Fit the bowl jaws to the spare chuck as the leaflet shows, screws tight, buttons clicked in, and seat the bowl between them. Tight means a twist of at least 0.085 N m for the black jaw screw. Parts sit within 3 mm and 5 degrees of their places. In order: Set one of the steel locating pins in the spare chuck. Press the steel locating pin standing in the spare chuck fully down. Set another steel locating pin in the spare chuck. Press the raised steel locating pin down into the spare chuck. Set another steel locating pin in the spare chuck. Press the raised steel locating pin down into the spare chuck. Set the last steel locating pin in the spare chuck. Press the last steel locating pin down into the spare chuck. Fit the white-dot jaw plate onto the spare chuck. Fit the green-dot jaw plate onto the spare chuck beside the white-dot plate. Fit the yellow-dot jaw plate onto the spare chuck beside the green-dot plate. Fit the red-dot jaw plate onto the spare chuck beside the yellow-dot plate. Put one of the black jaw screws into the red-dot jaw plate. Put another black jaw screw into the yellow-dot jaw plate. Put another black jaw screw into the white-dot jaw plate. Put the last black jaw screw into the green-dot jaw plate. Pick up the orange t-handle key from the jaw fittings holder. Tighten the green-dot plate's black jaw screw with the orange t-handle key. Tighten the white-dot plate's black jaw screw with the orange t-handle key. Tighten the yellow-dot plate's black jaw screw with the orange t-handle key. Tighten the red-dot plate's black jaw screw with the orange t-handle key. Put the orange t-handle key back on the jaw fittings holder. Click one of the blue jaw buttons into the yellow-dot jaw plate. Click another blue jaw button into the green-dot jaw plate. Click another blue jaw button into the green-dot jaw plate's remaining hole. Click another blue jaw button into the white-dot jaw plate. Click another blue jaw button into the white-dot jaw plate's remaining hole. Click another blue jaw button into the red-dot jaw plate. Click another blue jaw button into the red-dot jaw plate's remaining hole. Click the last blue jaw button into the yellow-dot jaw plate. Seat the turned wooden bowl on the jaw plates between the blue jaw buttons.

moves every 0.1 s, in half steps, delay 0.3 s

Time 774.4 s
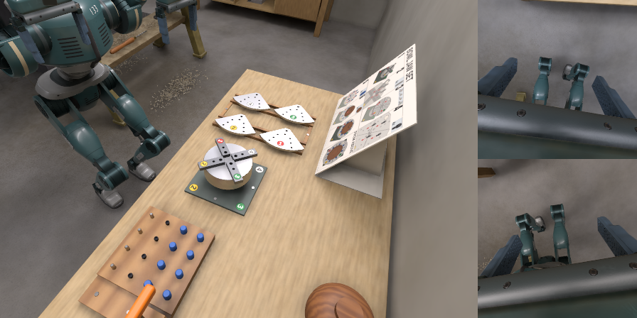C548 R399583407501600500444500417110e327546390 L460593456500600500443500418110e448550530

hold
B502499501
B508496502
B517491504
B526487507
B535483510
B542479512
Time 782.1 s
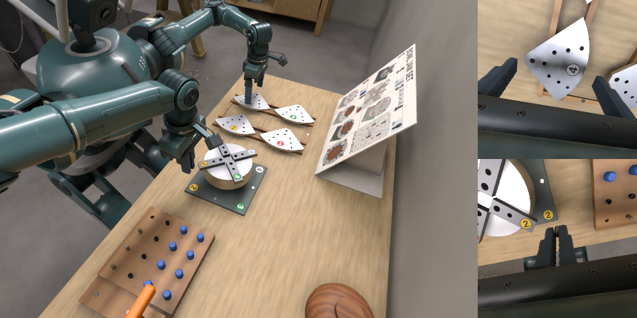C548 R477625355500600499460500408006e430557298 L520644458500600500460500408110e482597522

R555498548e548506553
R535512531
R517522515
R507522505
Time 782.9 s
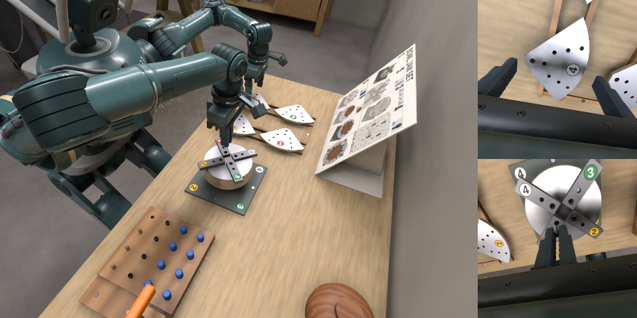C548 R497622373500600500460500408006e448556316 L520644458500600500460500408110e482597522

R498510500
R498518502
R498518502
R500512502
R500512500
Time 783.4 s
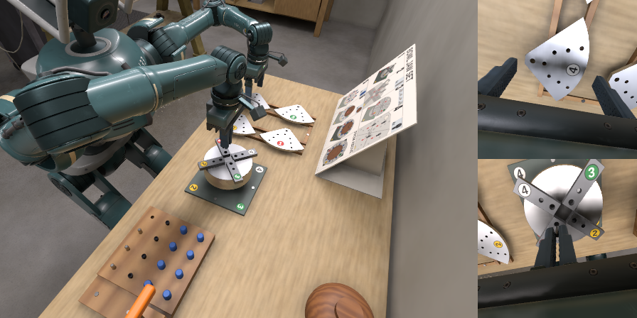C548 R497624373501600500460500408006e448557316 L520644458500600500460500408110e482597522

R500512500
R500512500
R500512500
R500512500
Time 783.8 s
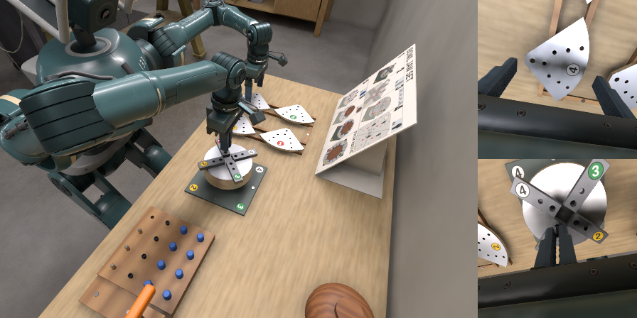C548 R497627373500600500460500408006e449558316 L520644458500600500460500408110e482597522

L502500500
hold
hold
R500500500
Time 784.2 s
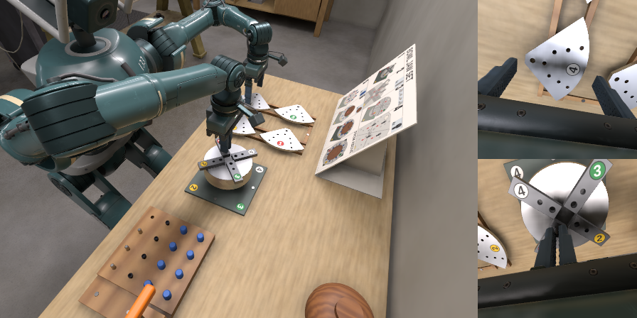C548 R497628373501600500460500408006e450558316 L520644458500600500460500408110e482597522

hold
hold
hold
R500500500500500500510
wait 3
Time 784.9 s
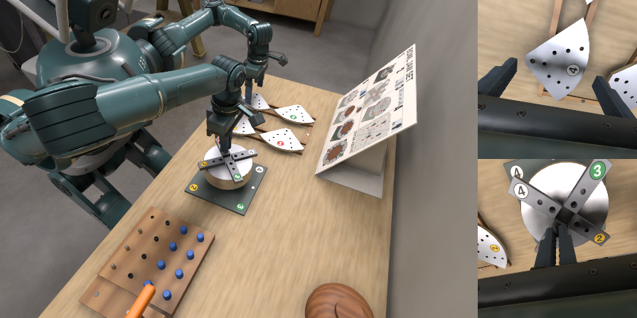C548 R497628373500600500460500408006e450558316 L521644458500600500460500408110e482597522

hold
R500488500
R500476500
R504478509
R508490521
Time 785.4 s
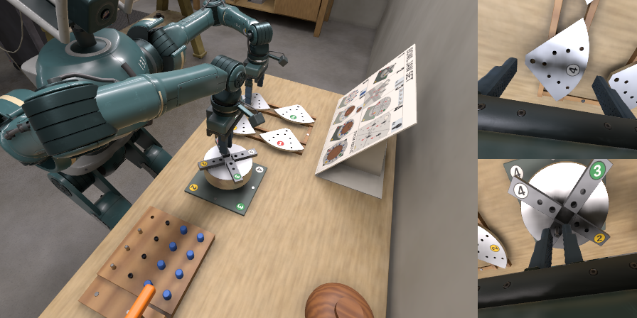C548 R497628373500600500460500408016e450558316 L521644458500600500460500408110e482597522

R508506521500500502500
R504518509
R500524500
R500528498
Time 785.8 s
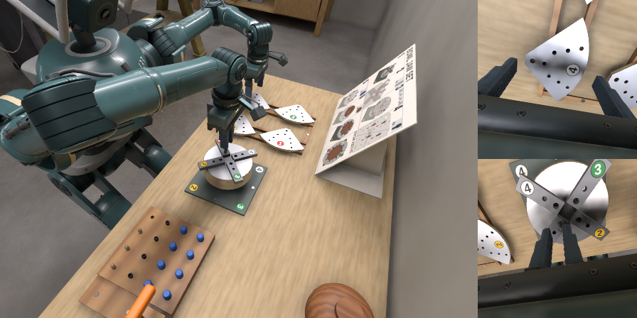C548 R498625375500600500460500408016e450557318 L521644458500600500460500408110e482597522

R498536498
R497540497
R497536497
hold
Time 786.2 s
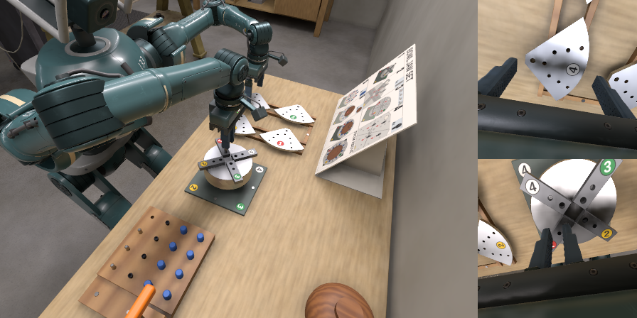C548 R498627377500600500460500409016e451559318 L520644458500600500460500408110e482597522

hold
R497508497500500502500e498496500
R495484495e490488500
R487472486
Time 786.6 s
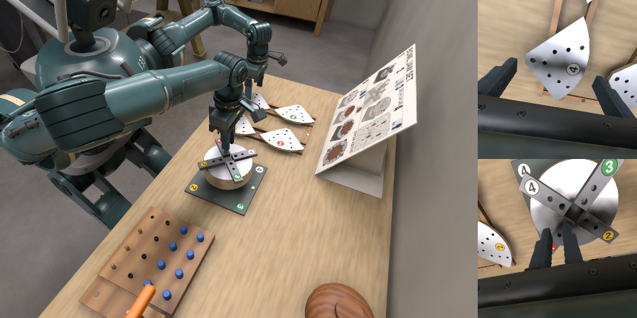C548 R498628377501600500460500409016e452559318 L520644458500600500460500408110e482597522

R474472473
R455488452
R439504435
R431514427e436500428
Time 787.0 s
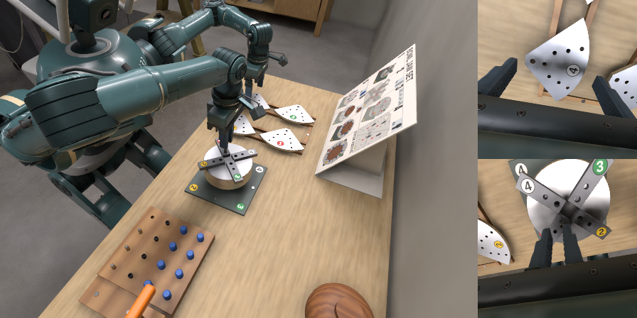C548 R496624375500600500460500409016e450557318 L521644458500600500460500408110e482597522

R431518425e430504431
R431520427e427512434
R429522427e423520435
R429524425e419526437
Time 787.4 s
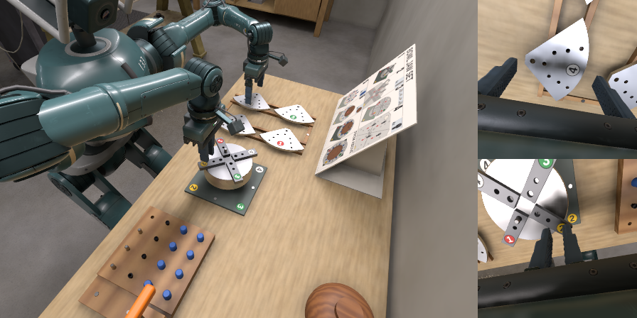C548 R484625361501600500460500409016e439557305 L521644458500600500460500408110e482597522

R431524425e416532440
R431526427e410540443
R432528429e407548448
R432532429e402558453
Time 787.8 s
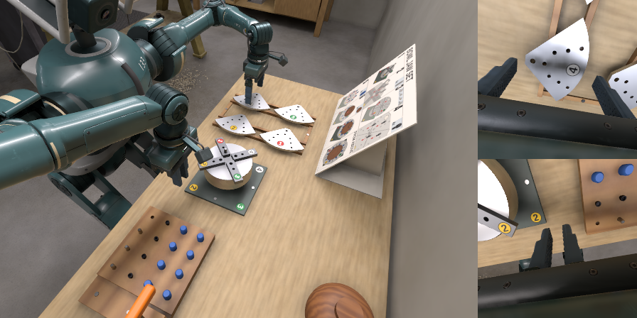C548 R470630345501600500459500409016e423560291 L521644458500600500460500408110e482597522

R436534432e404566461
R447538444e421562474
R463542461e443552481
R481548479500500500500e474536491
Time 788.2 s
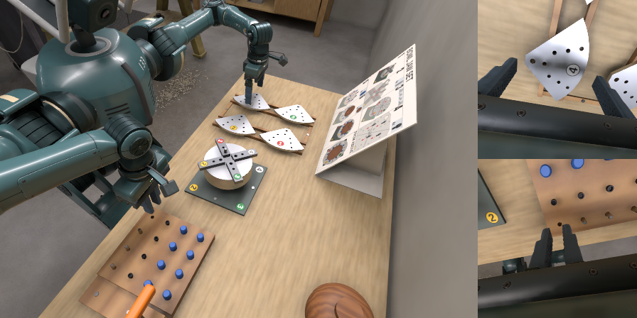C548 R456636330501600500459500409016e403570280 L521644458500600500460500408110e482597522

R492546493e497524495
R500530498e505514497
Re504504499
hold
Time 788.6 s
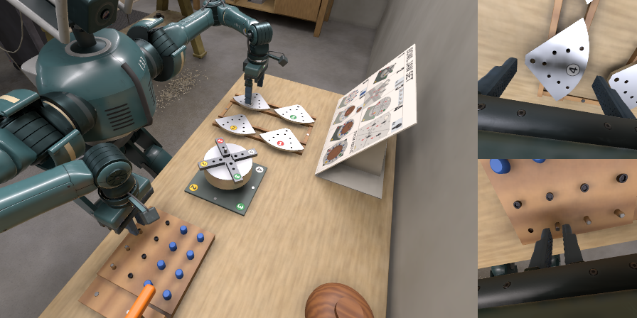C548 R449645323501600500459500409016e390582276 L521644458500600500460500408110e482597522

hold
R500500502500500500484
hold
R500500500
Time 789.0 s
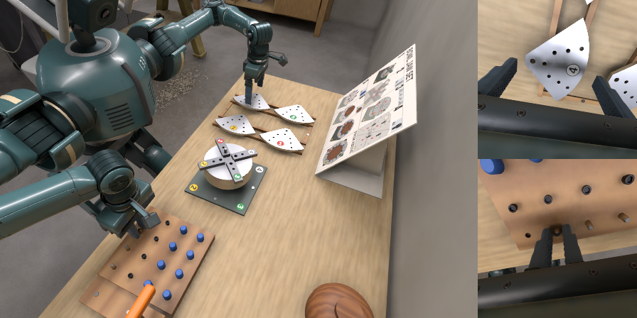C548 R449648323501600500459500409016e391583276 L521644458500600500460500408110e482597522

hold
R500496500
R500482500
R502466502
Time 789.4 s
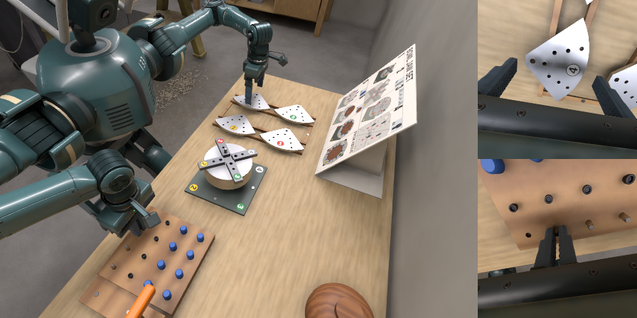C548 R449648323501600500459500409006e391583276 L521644458500600500460500408110e482597522

R515456513
R531450528
R549452547
R564456560
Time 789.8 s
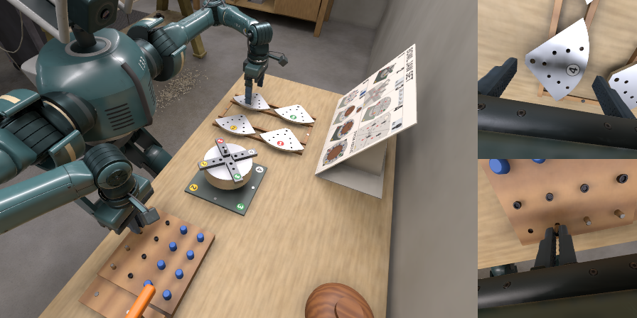C548 R450643323501600500459500409006e390582276 L521644458500600500460500408110e482597522

R572462569e601434544
R574464570500500500500e597442551
R574466570e592452556
R574468570e586462557
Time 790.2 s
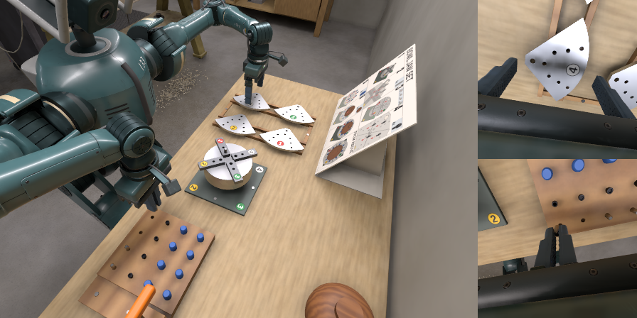C548 R460633334500600500460500409006e404571280 L521644458500600500460500408110e482597522

R575470572e582470560
R575472572e577476565
R574476570e573484566
R571480567e567490565
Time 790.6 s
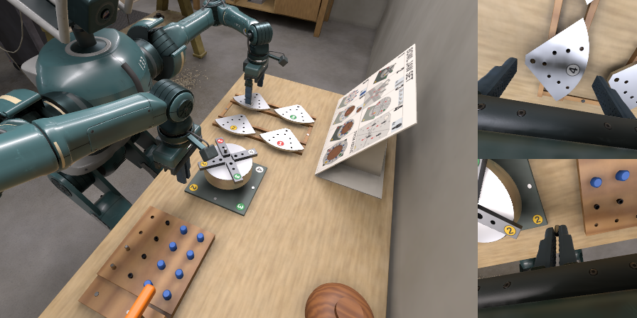C548 R476626349500600499460499409006e424561291 L521644458500600500460500408110e482597522

R556494553e552498552
R538510537e536504535
R518520517
R505522505
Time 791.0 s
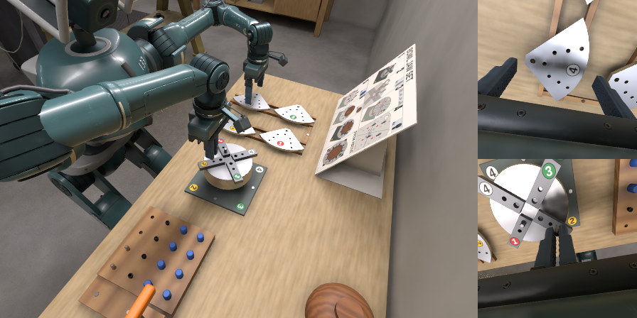C548 R490622363500600500460500409006e440557305 L521644458500600500460500408110e482597522

R500514500
hold
hold
R500506498
